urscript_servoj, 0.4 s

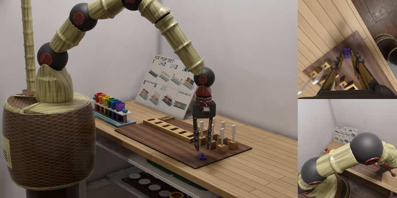R joints 40 41 16 86 0 37 -110, 528 -411 69, 0 0 -100, -94 35 0, 29. Torso joints 266. Base. Camera -406 -1923 767, 40 87 -28, 91 -42 0
servoj([0.6929, 0.7075, 0.2875, 1.4951, 0.0086, 0.6432, -1.9154])
rq_move(199)
set_torso([0.266])
set_base([0.000, 0.000, 0.0000])

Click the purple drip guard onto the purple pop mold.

servoj([0.6899, 0.7045, 0.2897, 1.4991, 0.0065, 0.6376, -1.9104])
